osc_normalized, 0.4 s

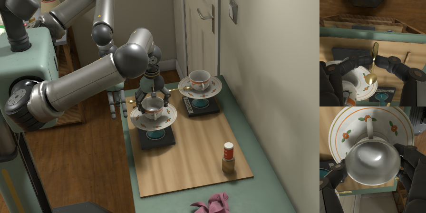R 471 16 172, -5 6 -100, -100 1 5, 79, tips 0 -49 145, 23 42 146, 0 47 146, -23 41 147. L 336 92 153, 0 -1 -100, 1 100 -1, 2, tips 0 12 129, 23 -92 137, 0 -7 130, -23 -92 137. Base. Camera 350 -1281 1153, 9 79 -61, 98 -17 -8

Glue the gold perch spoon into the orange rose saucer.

[-0.003, -0.004, -0.014, 0.000, 0.000, 0.000, -0.01, 0.000, 0.000, 0.000, 0.000, 0.000, 0.000, 0.000, 0.000, 0.000, 0.000, 0.000, 0.000, 0.000, 0.000, 0.000, 0.000, 0.000, 0.000, 0.99, 0.000, 0.000, 0.000, 0.000, 0.000, 0.000, 0.000, 0.000, 0.000, 0.000, 0.000, 0.000, 0.000, 0.000, 0.000]
